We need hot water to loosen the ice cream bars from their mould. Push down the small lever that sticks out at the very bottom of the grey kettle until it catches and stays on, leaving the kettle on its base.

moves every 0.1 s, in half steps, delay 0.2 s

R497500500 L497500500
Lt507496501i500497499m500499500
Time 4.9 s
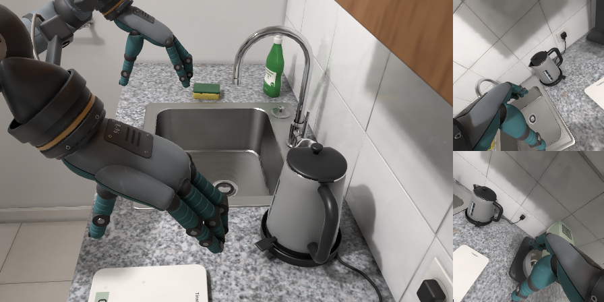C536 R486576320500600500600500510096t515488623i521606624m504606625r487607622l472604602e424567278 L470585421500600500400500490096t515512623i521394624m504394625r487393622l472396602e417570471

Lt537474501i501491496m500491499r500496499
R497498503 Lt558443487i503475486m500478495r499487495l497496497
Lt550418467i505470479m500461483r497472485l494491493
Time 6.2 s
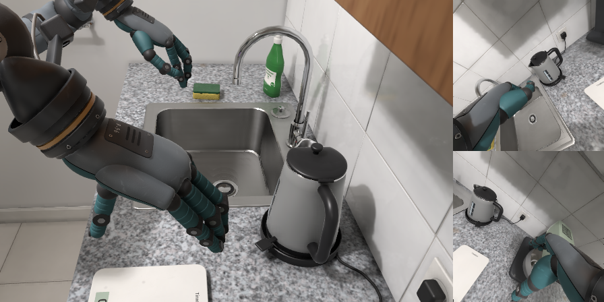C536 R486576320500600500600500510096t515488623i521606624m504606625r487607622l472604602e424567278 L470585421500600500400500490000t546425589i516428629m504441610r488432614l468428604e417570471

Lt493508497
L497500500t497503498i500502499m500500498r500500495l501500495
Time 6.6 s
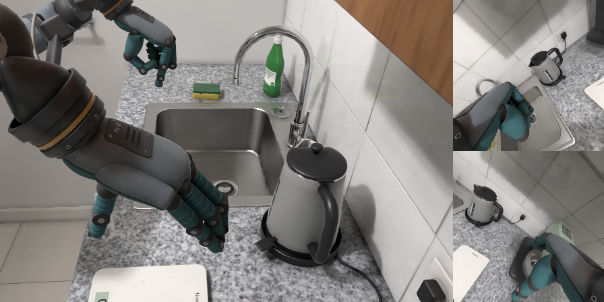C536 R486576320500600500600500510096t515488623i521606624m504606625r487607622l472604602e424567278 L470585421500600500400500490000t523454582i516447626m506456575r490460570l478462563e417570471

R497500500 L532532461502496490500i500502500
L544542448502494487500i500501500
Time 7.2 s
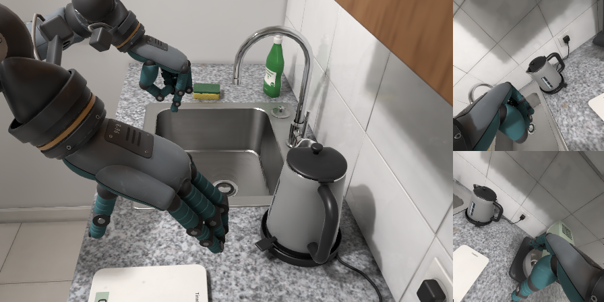C536 R486576320500600500600500510096t515488623i521606624m504606625r487607622l472604602e424567278 L482597408511599503402512485000t521456580i517452624m506456574r490460566l478461560e428574460

L557564444503492480500
L558566448503492480500i500501500e535530437
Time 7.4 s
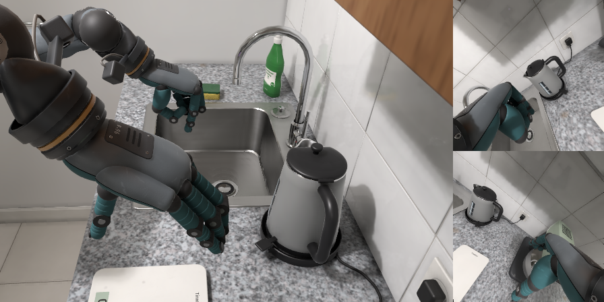C536 R486576320500600500600500510096t515488623i521606624m504606625r487607622l472604602e424567278 L490603401517598505403518481000t521456580i517452624m506456574r490460566l478461560e433577454

L560568452502492482500e530534436
L558570457502492482500e526540434
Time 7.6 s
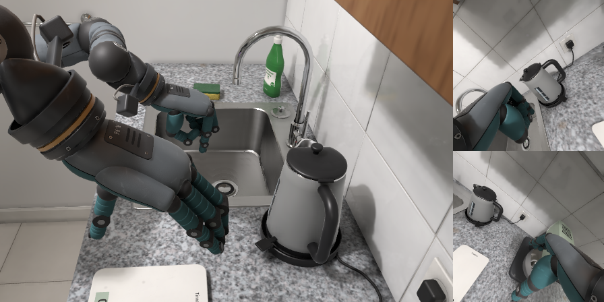C536 R486576320500600500600500510096t515488623i521606624m504606625r487607622l472604602e424567278 L497611395524597508406525479000t521456580i517452624m506456574r490460566l478461560e437580447

L558574462502490482500i500499500e521542434
L558578471503490480500
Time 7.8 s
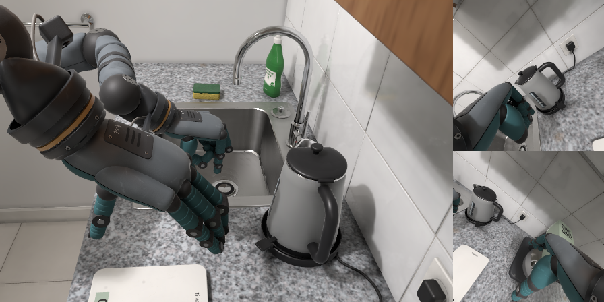C536 R486576320500600500600500510096t515488623i521606624m504606625r487607622l472604602e423567278 L504618390530595510408531476000t521456580i517453624m506456574r490460566l478461560e440584440

L554576482503492483500i500499500
L547570492502492484500
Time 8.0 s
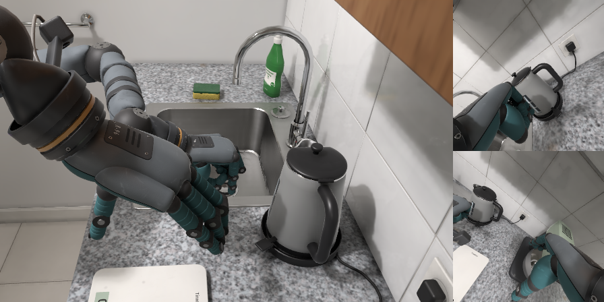C536 R486576320500600500600500509096t515488623i521606624m504606625r487607622l472604602e424567278 L511627385536593512411538473000t521456580i517454624m506456574r490460566l478461560e442589433

L535560503502494487500i500498501
L524548508502496490500i500498501
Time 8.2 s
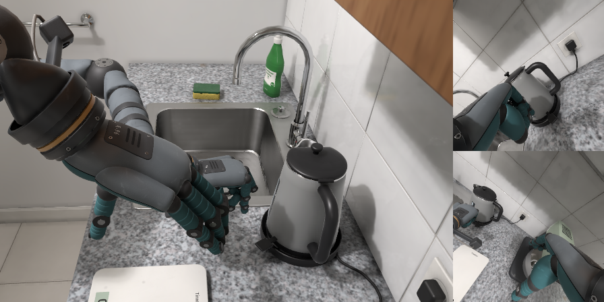C536 R486576320500600500600500510096t515488623i521606624m504606625r487607622l472604602e424567278 L517635383541590515414543472000t521456580i518454624m506456574r490460566l478461560e442595427

L515534510502496493500
L510524510500498494500
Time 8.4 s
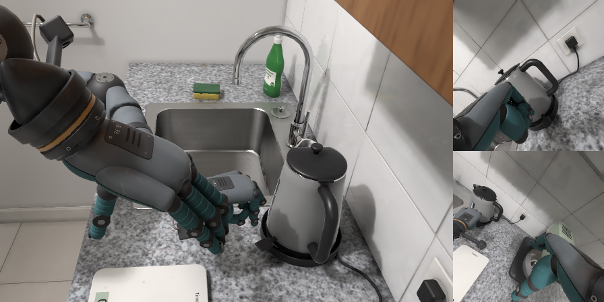C536 R486576320500600500600500510096t515488623i521606624m504606625r487607622l472604602e424567278 L521641384544588516417547470000t521456580i518454624m506456574r490460566l478461560e442599425

L504512507
L500504506500498497500
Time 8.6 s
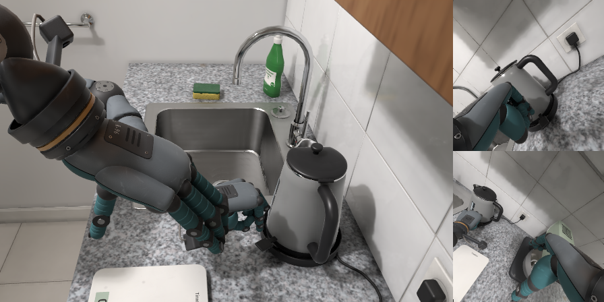C536 R486576320500600500600500510096t515488623i521606624m504606625r487607622l472604602e424567279 L523645384546587517418549470000t521456580i518453624m506456574r490460566l478461560e442601423

hold
L497498503500500500500
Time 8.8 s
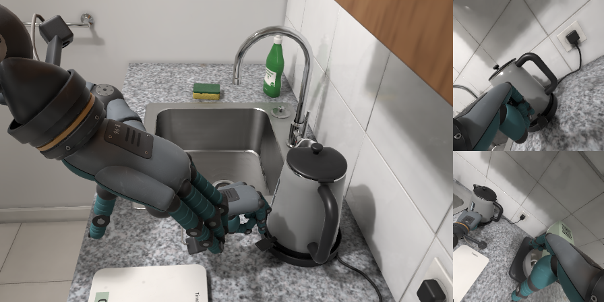C536 R486576320500600500600500510096t515488623i521606624m504606625r487607622l472604602e424567278 L524646385547587517419550469000t521456580i518453624m506456574r490460566l478461560e442601423

L497498503
L501508504
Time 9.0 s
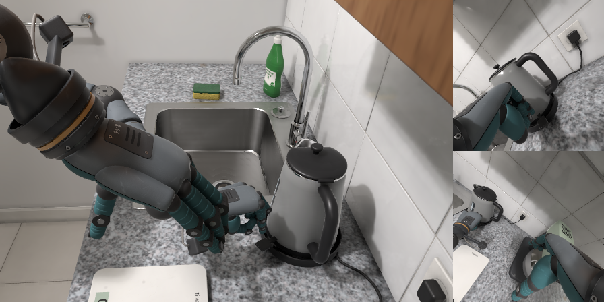C536 R486576320500600500600500510096t515488623i521606624m504606625r487607622l472604602e424567278 L524646385547586518419550469000t521456580i518452624m506456574r490460566l478461560e442601423

L507522507
L507534507
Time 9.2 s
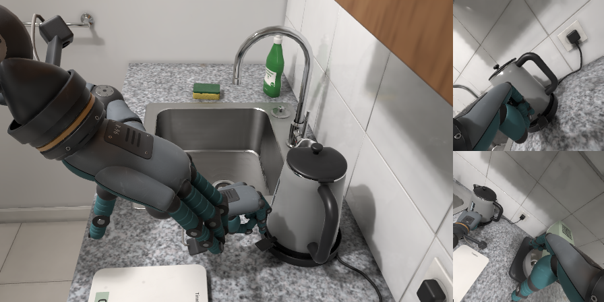C536 R486576320500600500600500510096t515488623i521606624m504606625r487607622l472604602e424567278 L524647385547586518419550469000t521456580i518452624m506456574r490460566l478461560e442602423

L503540506
L500538506e492534483
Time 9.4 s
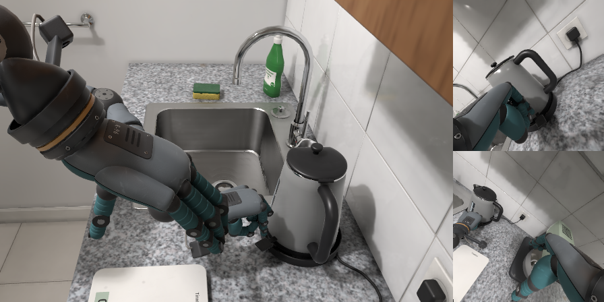C536 R486576320500600500600500510096t515488623i521606624m504606625r487607622l472604602e424567278 L525651386547587518419550469000t521456580i518452624m506456574r490460566l478461560e441604422

L498530504e489532488
L497522503e492524486
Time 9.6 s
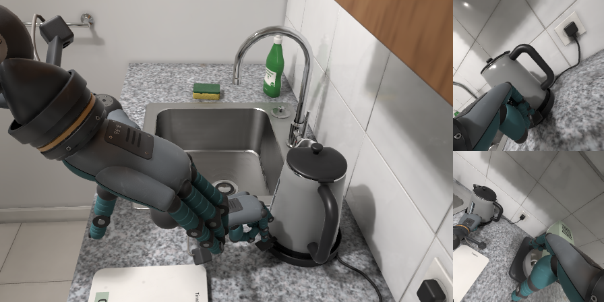C536 R486576320500600500600500510096t515488623i521606624m504606625r487607622l472604602e424567278 L526655386547587518419550469000t521456580i518452624m506456574r490460566l478461560e440607421

L496518501e493518487
L496520501i499500500e493518490
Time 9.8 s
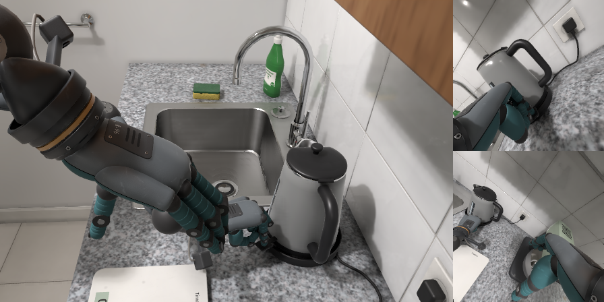C536 R486576320500600500600500510096t515488623i521606624m504606625r487607622l472604602e424567278 L526657386547586518419551469000t521456580i518452625m506456574r490460566l478461560e440610420

L497518503e495516491
L497496503e497508497
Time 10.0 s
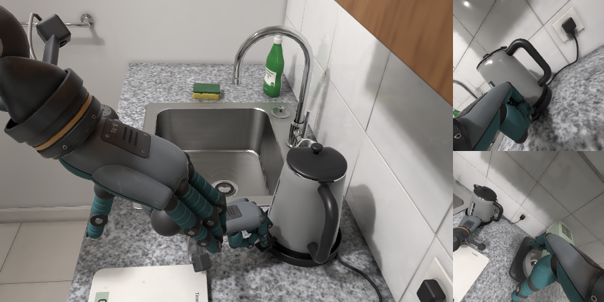C536 R485576320500600500600500509096t515488623i521606624m504606625r487607622l472604602e424567278 L526659386547586518419550469000t521456580i517452625m506456574r490460566l478461560e439611419

L497482503e498500504
L492458500
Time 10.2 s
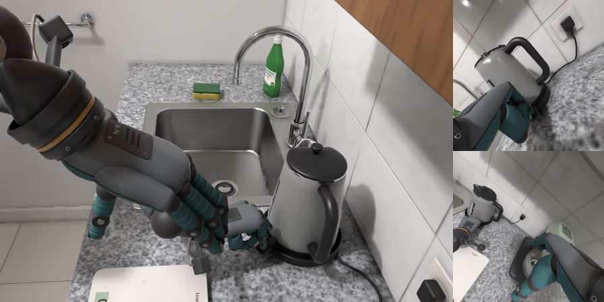C536 R486576320500600500600500510096t515488623i521606624m504606625r487607622l472604602e424567278 L526659386547586518419550469000t521456580i517452625m506456574r490460566l478461560e439612419

L483436494
L472426488
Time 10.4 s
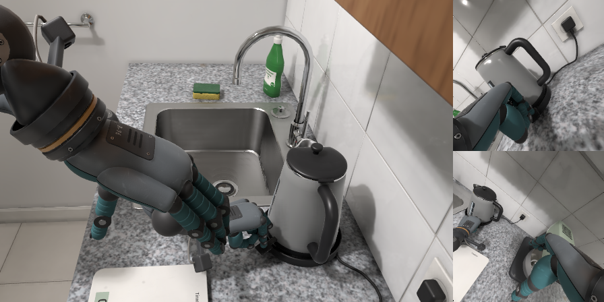C536 R486576320500600500600500510096t515488623i521606624m504606625r487607622l472604602e424567278 L525655386547586518419550469000t521456580i517452625m506456574r490460566l478461560e439611421

L462426480
L456428473
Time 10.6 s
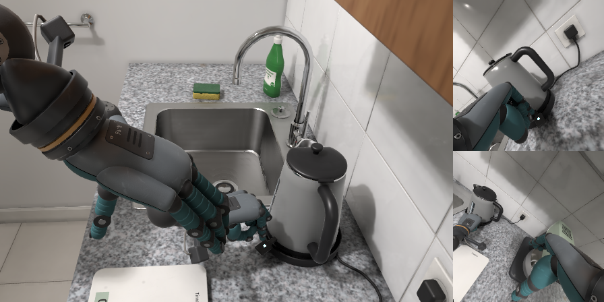C536 R486576320500600500600500510096t515488623i521606624m504606625r487607622l472604602e424567278 L523647384547586518419550469000t521456580i517452625m506456574r490460566l478461560e440608423

L452434469
L452444469e506472489
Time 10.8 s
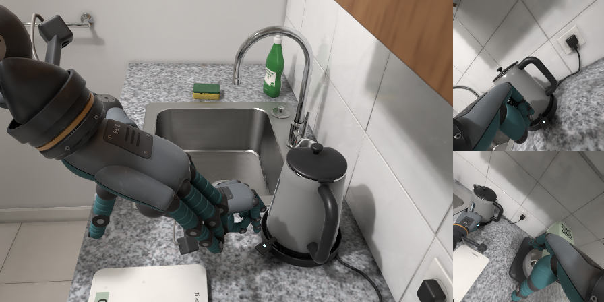C536 R486576320500600500600500510096t515488623i521606624m504606625r487607622l472604602e424567278 L518639381547586518419550469000t521456580i517452625m506456574r490460566l478461560e441605424

L456456473e506470486
L462468480e505476487
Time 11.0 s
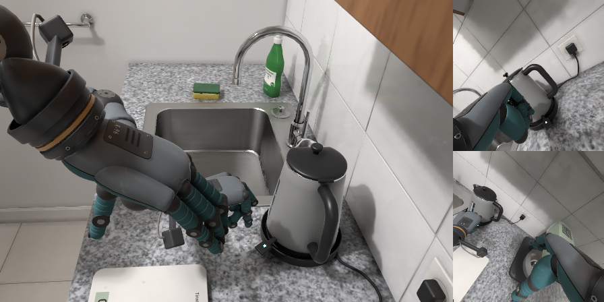C536 R486576320500600500600500510096t515488623i521606624m504606625r487607622l472604602e424567278 L513633377547586517419550469000t521456580i517452625m506456574r490460566l478461560e441602423

L472478485
L485488492
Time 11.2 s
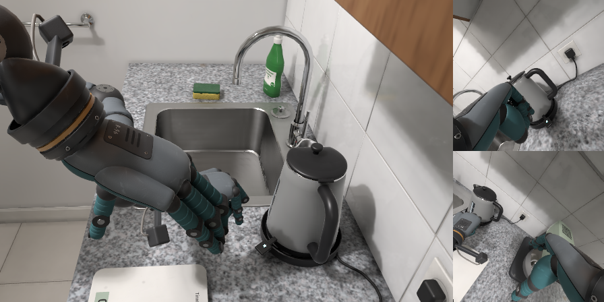C536 R486576320500600500600500510096t515488623i521606624m504606625r487607622l472604602e424567278 L509629374547586518419550469000t521456580i517452625m506456574r490460566l478461560e442600422

L493494498
hold
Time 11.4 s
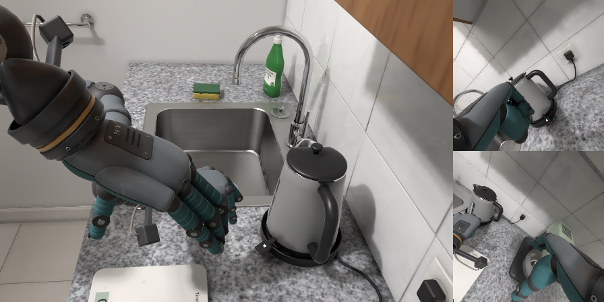C536 R486576320500600500600500510096t515488623i521606624m504606625r487607622l472604602e424567278 L507628373547586518419550469000t521456580i517452625m506456574r490460566l478461560e442599422

hold
hold
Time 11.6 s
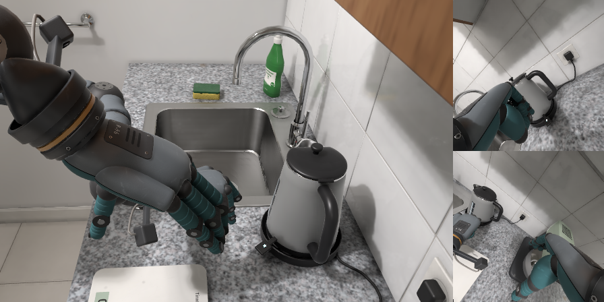C536 R486576320500600500600500510096t515488623i521606624m504606625r487607622l472604602e424567279 L507627373547586518419550469000t521456580i517452625m506456574r490460566l478461560e442599422

hold
hold
L496498504
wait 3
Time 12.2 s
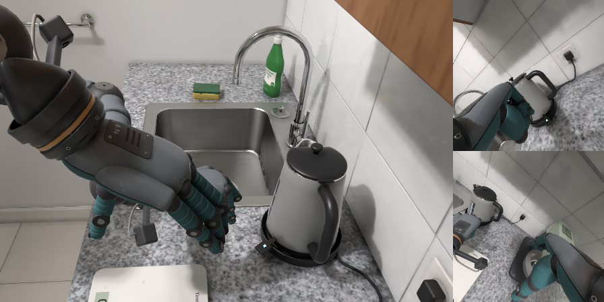C536 R486576320500600500600500510096t515488623i521606624m504606625r487607622l472604602e424567278 L507627373547586518419550469000t521456580i517452625m506456574r490460566l478461560e442599422

L497500503
hold
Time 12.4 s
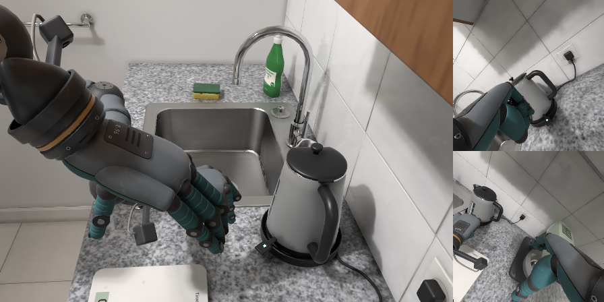C536 R486576320500600500600500510096t515488623i521606624m504606625r487607622l472604602e424567278 L507627373547586518419550469000t521456580i517452625m506456574r490460566l478461560e442599422

hold
hold
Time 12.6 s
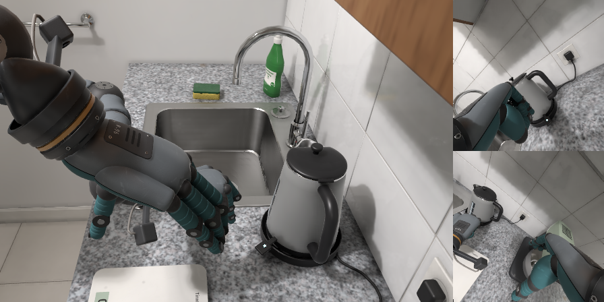C536 R486576320500600500600500510096t515488623i521606624m504606625r487607622l472604602e424567278 L507627373547586518419550469000t521456580i517452625m506456574r490460566l478461560e442599422

hold
hold
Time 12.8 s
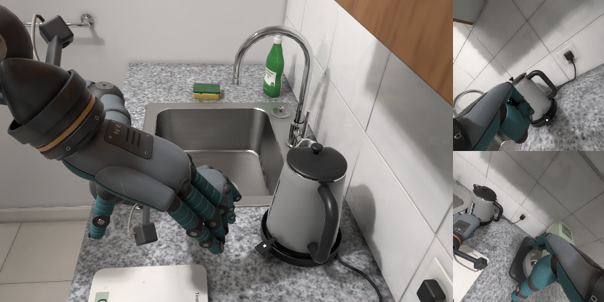C536 R486576320500600500600500510096t515488623i521606624m504606625r487607622l472604602e424567278 L507627373547586518419550469000t521456580i517452625m506456574r490460566l478461560e442599422

hold
hold
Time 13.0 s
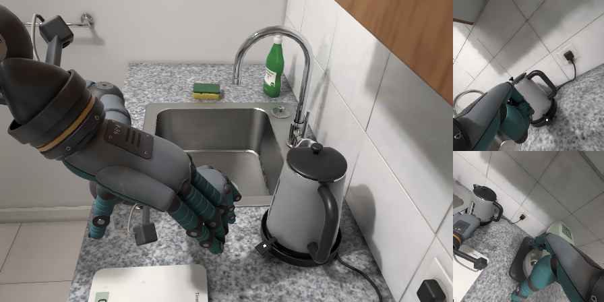C536 R486576320500600500600500510096t515488623i521606624m504606625r487607622l472604602e424567278 L507627373547586518419550469000t521456580i517452625m506456574r490460566l478461560e442599422

done
